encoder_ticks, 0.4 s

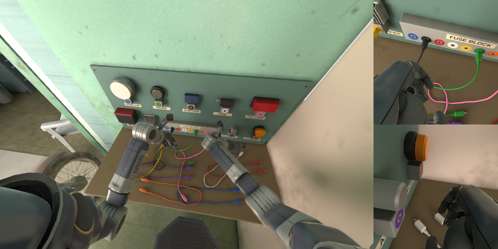R joints 1 32 -45 55 -30 -94 147, 569 -200 71, 50 -20 -84, -16 -98 13, 25, tips 16 19 106, 16 74 107, 6 44 74, -10 40 66, -22 39 60. L joints 43 16 -52 104 21 -85 60, 469 117 163, -6 -63 -78, -79 -45 42, 24, tips 16 -20 107, 16 -74 107, 7 -43 74, -10 -40 66, -22 -39 59. Torso joints 740. Base. Camera 111 12 757, 64 9 -76, 15 -99 0
2055,2415,1539,2671,1711,977,3718,25,16,19,106,16,74,107,6,44,74,-10,40,66,-22,39,60,2539,2228,1461,3233,2285,1077,2734,24,16,-20,107,16,-74,107,7,-43,74,-10,-40,66,-22,-39,59,740,0,0,2048

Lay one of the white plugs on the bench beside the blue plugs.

1976,2493,1610,2459,1786,1019,3828,25,17,19,106,16,74,107,6,44,74,-10,40,66,-21,39,60,2540,2227,1461,3235,2285,1076,2734,25,16,-19,107,17,-75,108,7,-43,74,-10,-40,66,-21,-39,59,740,0,0,2048
